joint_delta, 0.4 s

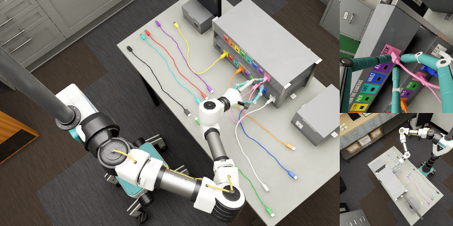R joints 80 63 -114 124 -12 -62 -73, 667 -239 180, 93 -1 -36, -36 1 -93, 20, tips 0 -17 199, 14 8 199, -14 8 199. Torso joints 396. Base. Camera 143 -611 1428, 11 38 -92, 79 -60 -15

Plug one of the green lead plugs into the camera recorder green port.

R540560488541510579459509t500495500i503502500m497502500 B500500500
